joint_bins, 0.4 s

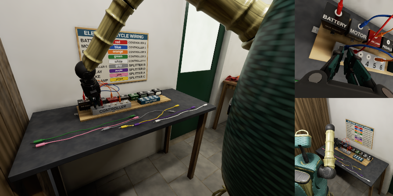R joints 127 -14 16 89 -54 -37 84, 850 -16 89, 32 -32 -89, -36 -91 20, 12. Torso joints 658. Base. Camera 194 378 408, 54 -75 -37, -80 -59 3

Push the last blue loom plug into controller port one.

131 127 128 134 113 139 147 0 127 128 128 128
